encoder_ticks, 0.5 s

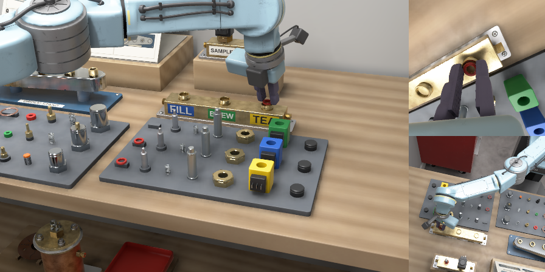R joints 25 84 -78 34 63 89 111, 673 -477 63, 30 -9 -95, -29 -96 0, 17. Torso joints 502. Camera -237 -680 496, 82 31 -49, 34 -94 -3
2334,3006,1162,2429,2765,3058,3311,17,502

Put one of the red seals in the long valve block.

2333,3007,1164,2432,2767,3055,3310,16,502
